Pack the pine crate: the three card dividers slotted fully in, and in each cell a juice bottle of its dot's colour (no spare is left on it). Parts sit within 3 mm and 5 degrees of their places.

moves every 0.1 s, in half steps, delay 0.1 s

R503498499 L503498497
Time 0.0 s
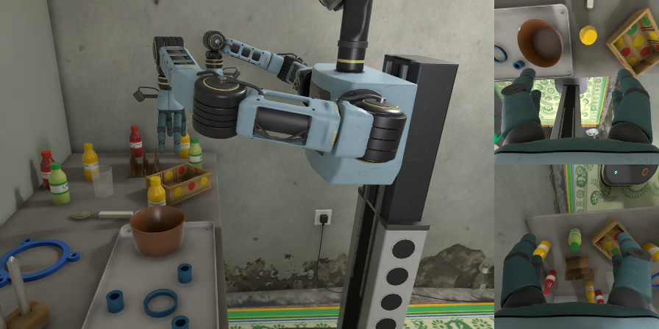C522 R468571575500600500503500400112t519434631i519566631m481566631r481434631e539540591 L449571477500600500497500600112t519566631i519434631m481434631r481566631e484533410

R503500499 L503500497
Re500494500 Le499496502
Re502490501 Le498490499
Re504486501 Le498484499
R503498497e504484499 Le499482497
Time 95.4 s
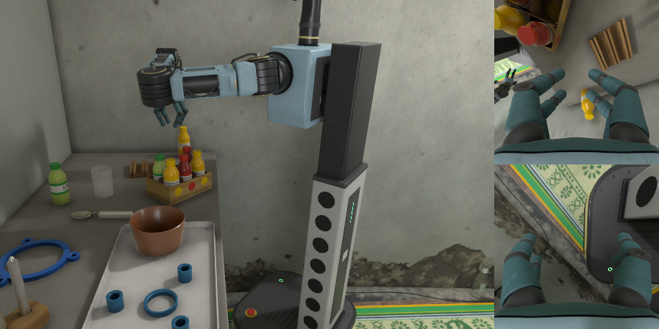C522 R593728591520597486442500418112t519434631i519566631m481566631r481434631e593599598 L431586570501600502404501528032t518524631i519476631m481476631r481524631e437540494

L511526629504464501500
L511526621504466501500
L509526610504470501500
L508522594504476501500
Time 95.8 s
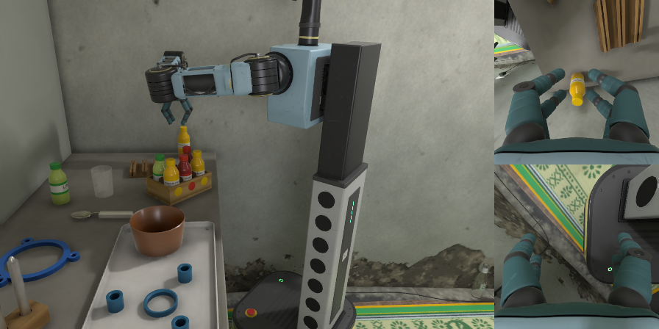C522 R593728591520597486442500418112t519434631i519566631m481566631r481434631e593599598 L432590592501600502400501507032t518524631i519476631m481476631r481524631e438542515

L507520579504482501500
L506518566504488501500
L504516555504492501500
L502512535
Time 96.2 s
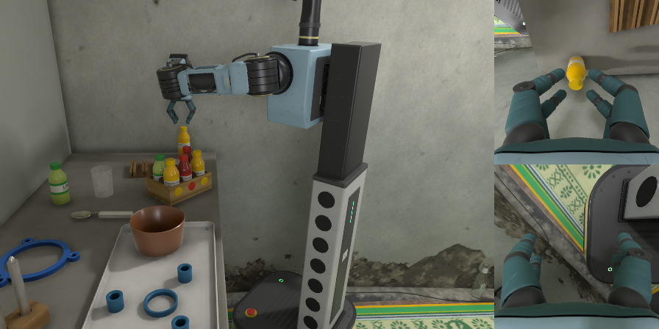C522 R593728591520597486442500418112t519434631i519566631m481566631r481434631e593599598 L434594608501600503400501494032t518524631i519476631m481476631r481524631e444543532

hold
hold
hold
hold
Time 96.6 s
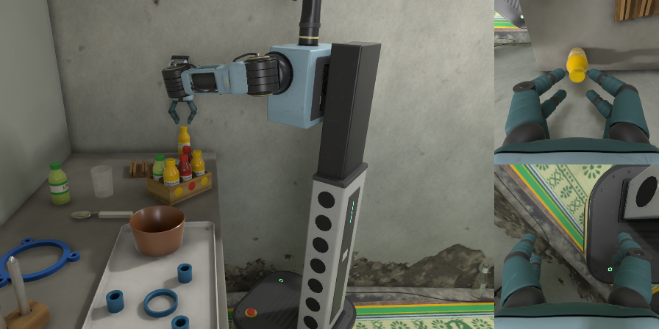C522 R593728591520597486442500418112t519434631i519566631m481566631r481434631e593599598 L434595612500600504400500493032t518524631i519476631m481476631r481524631e445543534

hold
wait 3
L499498496
hold
hold
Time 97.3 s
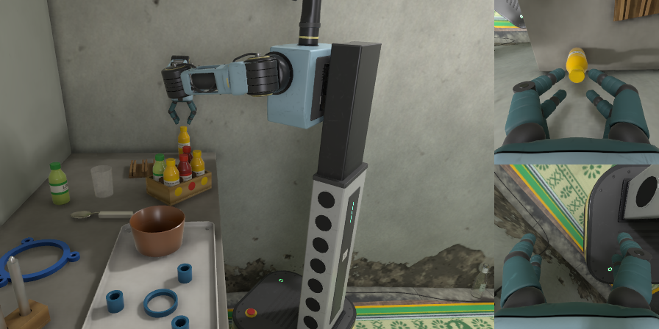C522 R593728591520597486442500418112t519434631i519566631m481566631r481434631e593599598 L434595612500600505400500493032t518524631i519476631m481476631r481524631e445543533

hold
L501520498t500495500i500505500m500505500r500495500
L501540496
L501554496t500495500i500505500m500505500r500495500
L501554496t500495500i500505500m500505500r500495500
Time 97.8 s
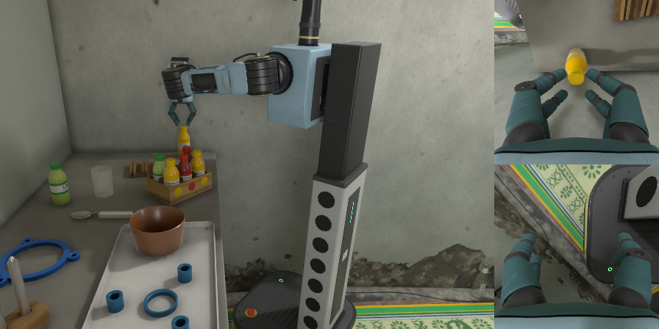C522 R593728591520597486442500418112t519434631i519566631m481566631r481434631e593599598 L433598612500600505400500493025t518521631i519479631m481479631r481521631e445544533

L501542498t500495500i500505500m500505500r500495500
L501528498t500495500i500505500m500505500r500495500
L501512498t500495500i500505500m500505500r500495500
Lt500495500i500505500m500505500r500495500
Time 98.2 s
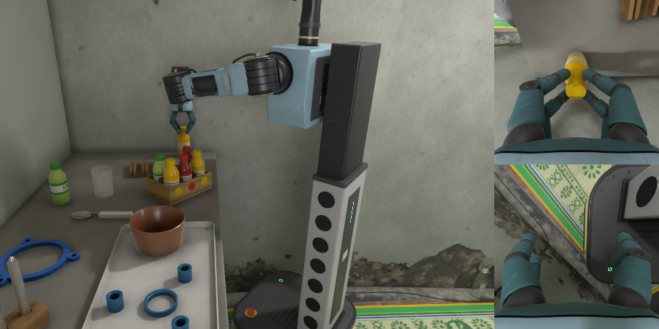C522 R593728591520597486442500418112t519434631i519566631m481566631r481434631e593599598 L433606611500600505400500493014t518515631i519484631m481484631r481515631e446548533

Lt500495500i500505500m500505500r500495500
Lt500495500i500505500m500505500r500495500
Lt500495500i500505500m500505500r500495500
Lt500495500i500505500m500501500r500497500
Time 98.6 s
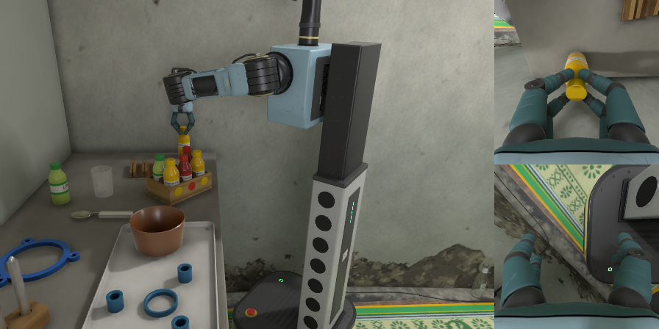C522 R593728591520597486442500418112t519434631i519566631m481566631r481434631e593599598 L433606611500600505400500493003t518509631i519490631m481489631r481510631e446548533

L503500499t500499500i500503500m500502500
L501498498t500497498i500505497m500507497r500494497
L501478496t500494497i500510495m500512495r500489495
L499454491500504500500t500494497i500509496m500511495r500490495
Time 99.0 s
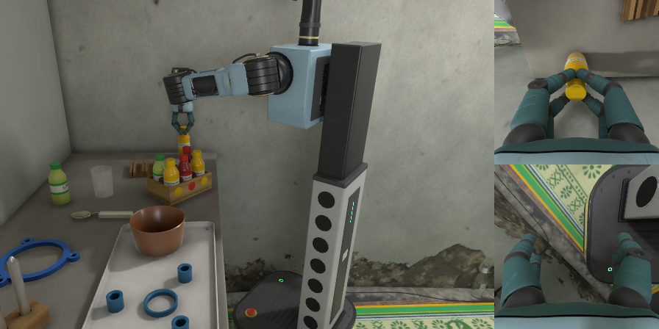C522 R593728591520597486442500418112t519434631i519566631m481566631r481434631e593599598 L433606611500600504400500493000t519507631i519492631m481490632r481509631e446548533

L491424473500512500500r500490495
L484406450498520499500t500494497i500509496m500510495
L476404419498530499500i500510495m500512495r500489495
L474414397497536501500t500493497i500511495m500513495r500487495
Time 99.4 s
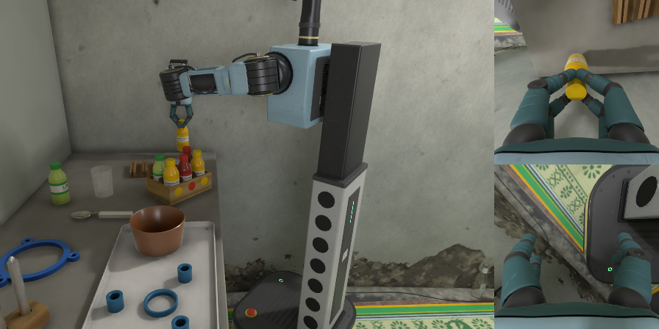C522 R593728591520597486442500418112t519434631i519566631m481566631r481434631e593599598 L432596608500600504400500499000t519506631i519493631m481491631r481508631e443544530

L473432380497540501500i500512494m500514494r500486494
L477446370497540501500
L485458365496540499500
L493468361496540499500t499496498i500507497m500508496r500491496
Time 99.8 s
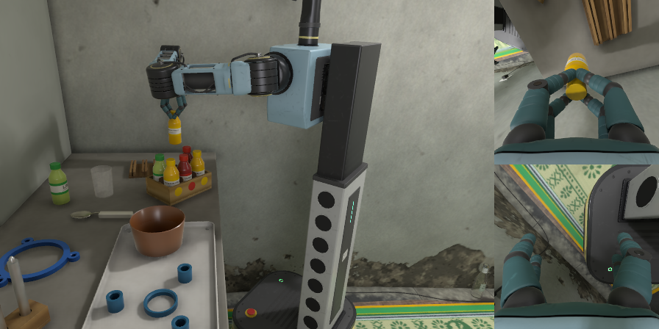C522 R593728591520597486442500418112t519434631i519566631m481566631r481434631e593599598 L428584590500600504402499520000t519505630i519493631m481492631r481508631e437539513

L504478359496540499500
L513486358496540501500
L523492360496540501500
L531500362496540501500
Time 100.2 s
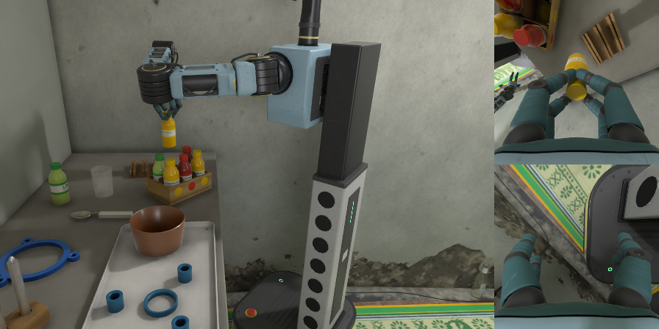C522 R593728591520597486442500418112t519434631i519566631m481566631r481434631e593599598 L427579566500600503409499542000t519506630i519493631m481492631r481508631e437538491

L538508367496538499500
L542516377496534499500
L540524402496524499500
L532528431498514499500
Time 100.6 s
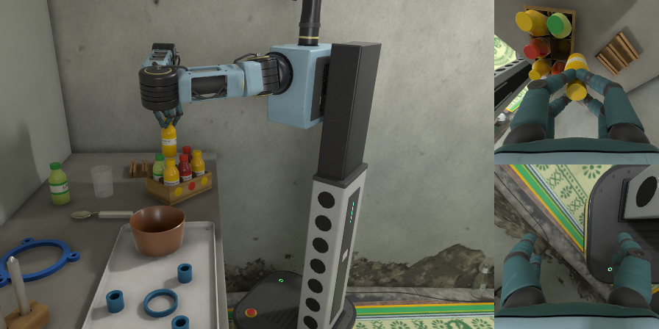C522 R593728591520597486442500418112t519434631i519566631m481566631r481434631e593599598 L433580544500600501421499561000t519506630i519493631m481492631r481508631e445537469

L520522463
hold
hold
hold
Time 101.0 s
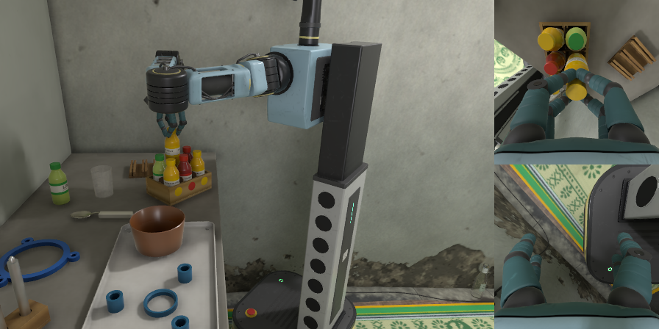C522 R593728591520597486442500418112t519434631i519566631m481566631r481434631e593599598 L437584535500600501425500566000t519506630i519493631m481492631r481508631e451536460

hold
hold
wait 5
L504510501
L506522502502500501500
